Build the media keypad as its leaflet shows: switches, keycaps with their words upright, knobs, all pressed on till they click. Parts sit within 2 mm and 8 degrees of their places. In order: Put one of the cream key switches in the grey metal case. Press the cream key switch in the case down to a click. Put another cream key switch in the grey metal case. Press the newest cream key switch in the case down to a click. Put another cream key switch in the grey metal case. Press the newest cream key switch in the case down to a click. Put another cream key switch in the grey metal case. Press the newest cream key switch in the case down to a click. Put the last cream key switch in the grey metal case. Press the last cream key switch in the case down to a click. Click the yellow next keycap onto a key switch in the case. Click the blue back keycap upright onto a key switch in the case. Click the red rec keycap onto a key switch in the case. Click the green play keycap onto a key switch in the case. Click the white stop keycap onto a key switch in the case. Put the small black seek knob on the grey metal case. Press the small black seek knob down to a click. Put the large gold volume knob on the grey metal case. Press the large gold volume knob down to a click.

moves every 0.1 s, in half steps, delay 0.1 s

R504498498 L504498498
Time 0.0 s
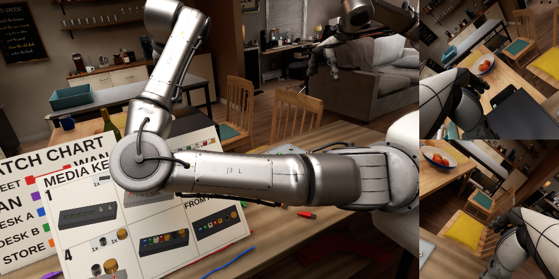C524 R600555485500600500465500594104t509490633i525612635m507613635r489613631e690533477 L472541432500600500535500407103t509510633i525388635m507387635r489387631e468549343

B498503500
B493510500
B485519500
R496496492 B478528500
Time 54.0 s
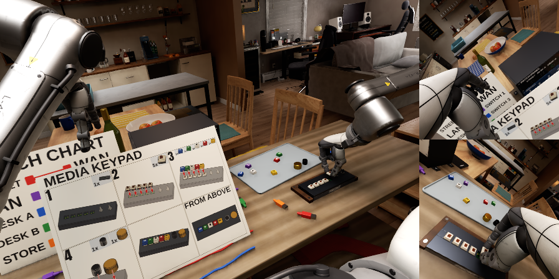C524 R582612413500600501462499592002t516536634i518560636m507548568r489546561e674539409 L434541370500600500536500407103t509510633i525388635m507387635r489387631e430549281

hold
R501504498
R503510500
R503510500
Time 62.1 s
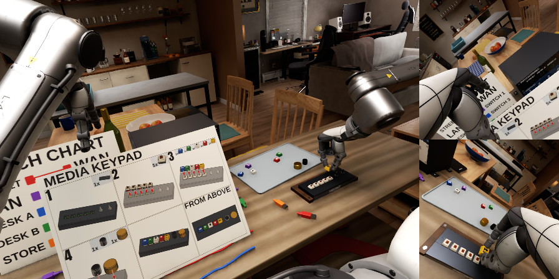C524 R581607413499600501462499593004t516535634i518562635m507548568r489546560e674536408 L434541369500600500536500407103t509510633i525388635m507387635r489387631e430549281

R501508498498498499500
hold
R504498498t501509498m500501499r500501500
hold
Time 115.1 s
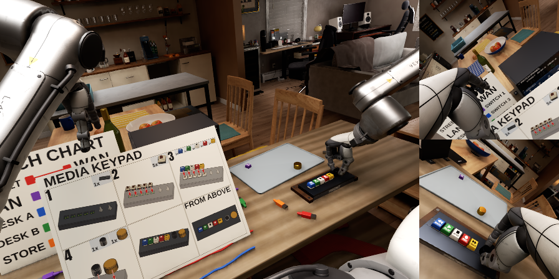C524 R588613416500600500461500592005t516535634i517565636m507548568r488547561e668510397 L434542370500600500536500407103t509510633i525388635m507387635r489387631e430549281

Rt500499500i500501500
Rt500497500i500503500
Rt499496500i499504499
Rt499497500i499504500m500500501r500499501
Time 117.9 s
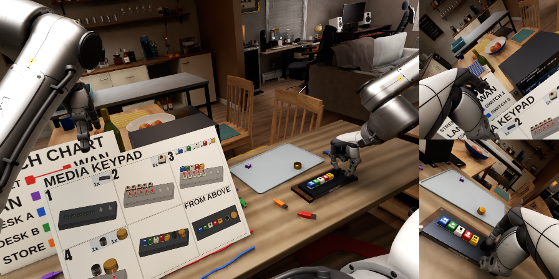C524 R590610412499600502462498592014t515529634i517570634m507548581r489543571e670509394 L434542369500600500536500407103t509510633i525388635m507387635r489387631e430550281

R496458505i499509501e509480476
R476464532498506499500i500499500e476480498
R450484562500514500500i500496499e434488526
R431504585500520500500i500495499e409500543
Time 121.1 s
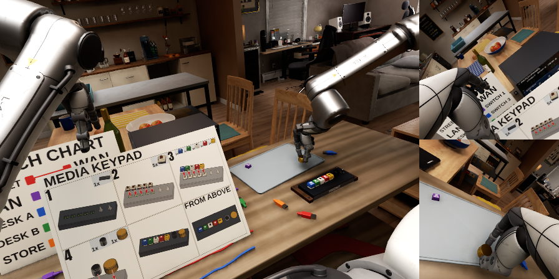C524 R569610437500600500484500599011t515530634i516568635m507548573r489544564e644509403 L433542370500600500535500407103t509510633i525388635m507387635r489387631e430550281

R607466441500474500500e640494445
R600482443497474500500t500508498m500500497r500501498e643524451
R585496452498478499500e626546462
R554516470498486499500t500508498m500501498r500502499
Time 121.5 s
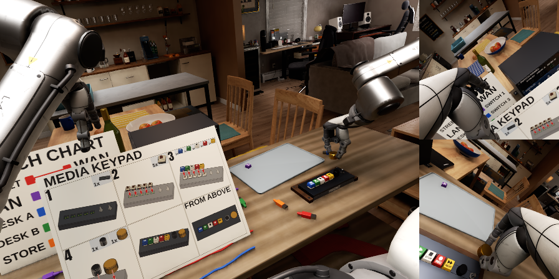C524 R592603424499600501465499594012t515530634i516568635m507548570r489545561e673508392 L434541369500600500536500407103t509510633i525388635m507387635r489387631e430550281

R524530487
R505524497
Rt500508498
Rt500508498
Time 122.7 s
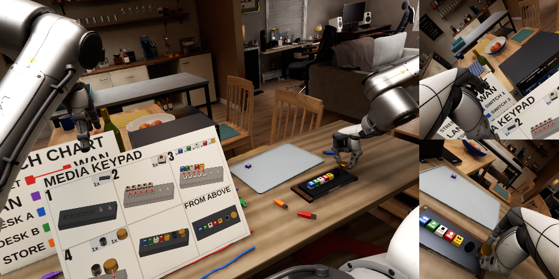C524 R595609419500600500462500592012t515530634i516568635m507549568r489547560e680514392 L434542370500600500536500407103t509510633i525388635m507387635r489387631e430549281

R501504498t500508498
R501504498t500508498
R501506498t500508498
R503508500t500509498
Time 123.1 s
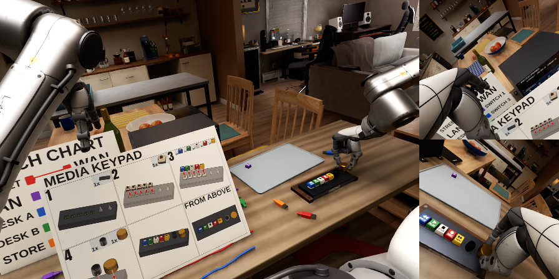C524 R595610419500600500462500592012t515530634i516568635m507549568r489547560e679514393 L434542370500600500536500407103t509510633i525388635m507387635r489387631e430549281

Rt500508498
Rt500508498
Rt500508498
Rt500509498
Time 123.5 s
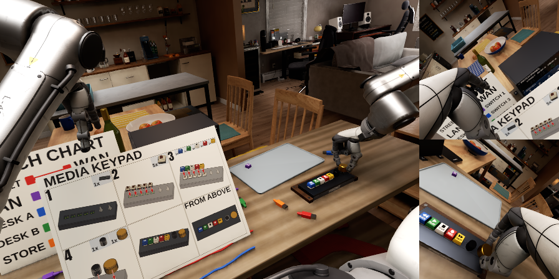C524 R595612419500600500462500592012t515530634i516568635m507549568r489547560e679514394 L434542370500600500536500407103t509510633i525388635m507387635r489387631e430549281

Rt500508498
R501504498t500508498
R501510498t500506499i501494499
Rt500502500i500498500
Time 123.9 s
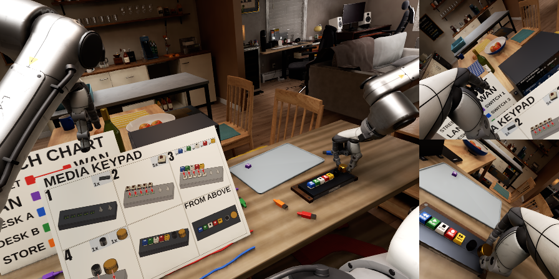C524 R595612419500600500462500592012t515530634i516568635m507549568r489547560e679515394 L434541370500600500536500407103t509510633i525388635m507387635r489387631e430549281

Rt500499500i500501500
R504500498
Rt500499500
Rt500499500i500501500
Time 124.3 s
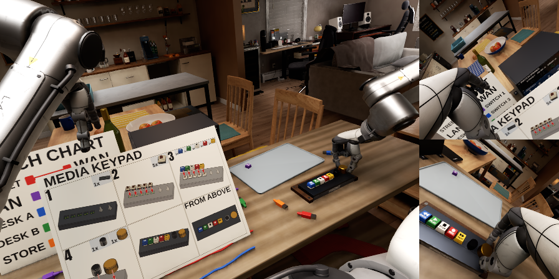C524 R595613419500600500462500592014t515529634i516570636m507549568r489547560e678515394 L434542370500600500536500407103t509510633i525388635m507387635r489387631e430549281

R501500498t500497500i500503500
Rt500496500i500504500
Rt500497500i500505500m500500502r500499502
Rt500499500m500499506r500499505
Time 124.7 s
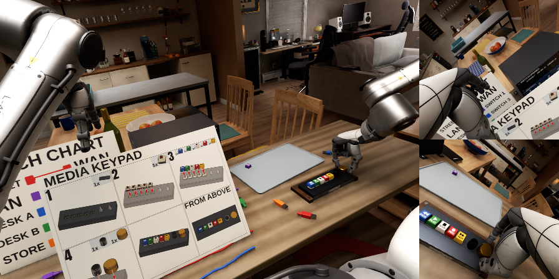C524 R595613419500600500462500592019t515526634i516573636m507549568r489547560e678515394 L434542370500600500536500407103t509510633i525388635m507387635r489387631e430549281

Rr500499506
Rm499500506r500499506
Rm499500502r500499505
Rm500500502r500498504
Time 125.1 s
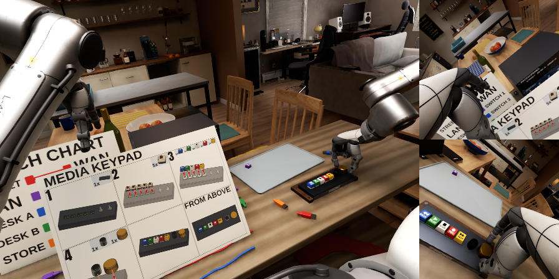C524 R595613419500600500462500592020t514525634i516576636m507548575r489545567e678515394 L434542370500600500536500407103t509510633i525388635m507387635r489387631e430549281

Rm500500502r500499503
R503496500
R503490500m500500502r500500501
R501480498m500500502
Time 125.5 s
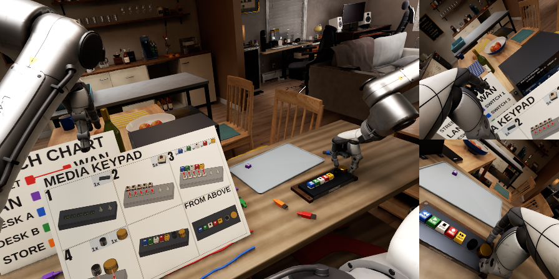C524 R595613419500600500462500592020t514525634i517576636m507548577r489544571e678515394 L434542370500600500536500407103t509510633i525388635m507387635r489387631e430549281

R502474494m500500502
R509478476m500500502e511488483
R517490462e511492483
R513504469m500499501
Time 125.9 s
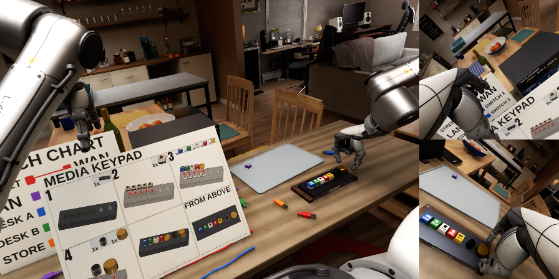C524 R596608416500600500462500592020t514525634i517576636m507548579r489544571e681513391 L434542370500600500536500407103t509510633i525388635m507387635r489387631e430549281

R506516487
R501526498
R501528498
R505528497
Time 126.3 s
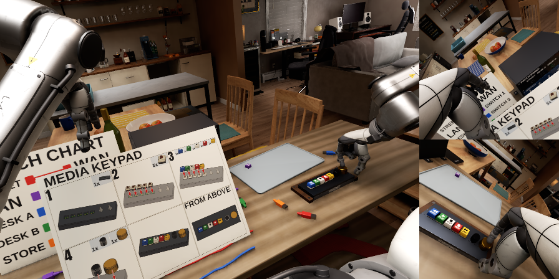C524 R597610414499600502462498592019t514525634i516574635m507547580r489544571e681514391 L434541369500600500536500407103t509510633i525388635m507387635r489387631e430549281

hold
Ri500502501
hold
R505522497t500499500i500504501
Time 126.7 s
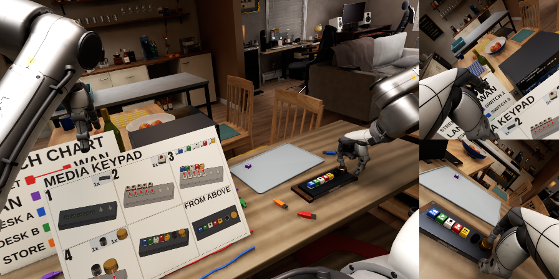C524 R597611414498600503462496592019t514525634i516574634m507547580r489544571e681514392 L434542369500600500536500407103t509510633i525388635m507387635r489387631e430550281

R505510497i500505502
R505496497t499497500i500507502
R504476498i500507502
R500458503i500507501
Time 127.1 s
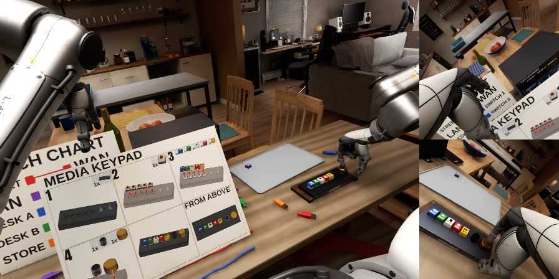C524 R597610413499600501462499592023t514524634i516579636m507547580r489544571e682514391 L434542370500600500536500407103t509510633i525388635m507387635r489387631e430550281

R488448524498498499500i500500499e502482486
R474450549498496499500i500497499e486482498
R468460562500496500500e478488508
R470468561499494502500e477494512
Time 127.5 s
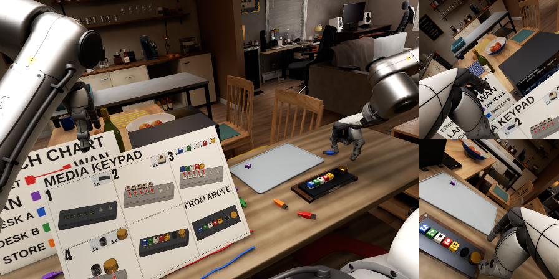C524 R593600421500600500460500592025t514522634i516580635m507547580r489544571e682511388 L434541369500600500536500407103t509510633i525388635m507387635r489387631e430549281

R477480549e480500514
R484490534502496501500
R493496518
hold
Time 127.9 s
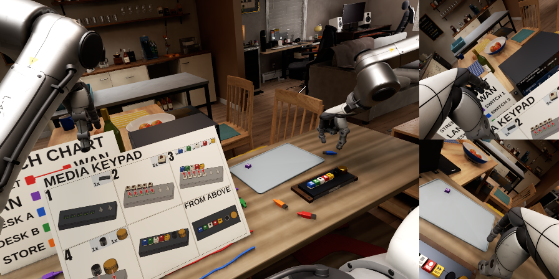C524 R588596430500600500457500590024t514522634i517579635m507547580r489544571e678510391 L434541370500600500536500407103t509510633i525388635m507387635r489387631e430550281

hold
R501500498
hold
hold
hold
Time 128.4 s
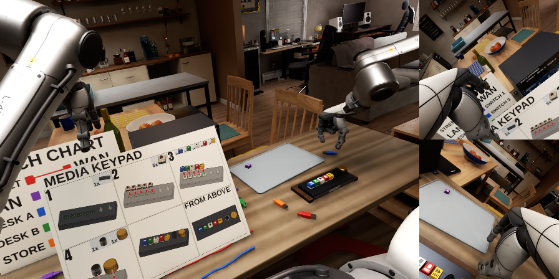C524 R588596431500600500457500590024t514522634i517579635m507547580r489544571e678510391 L434541370500600500536500407103t509510633i525388635m507387635r489387631e430550281

hold
hold
hold
hold
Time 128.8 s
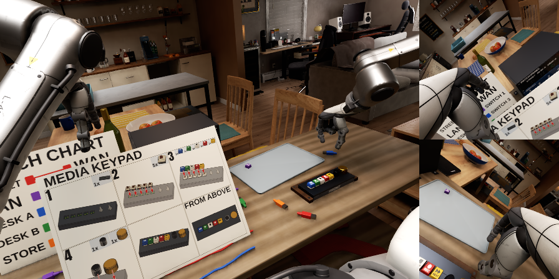C524 R588596431500600500457500590024t514522634i517579635m507547580r489544571e678510391 L434541370500600500536500407103t509510633i525388635m507387635r489387631e430550281

hold
hold
hold
hold
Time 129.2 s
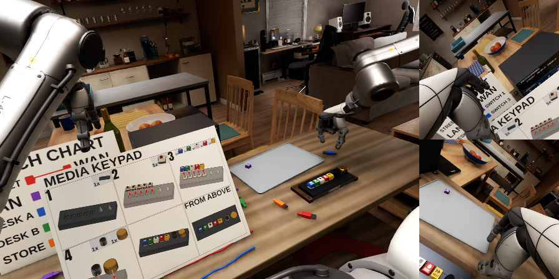C524 R588596431500600500457500590024t514522634i517579635m507547580r489544571e678510391 L434541370500600500536500407103t509510633i525388635m507387635r489387631e430550281

done
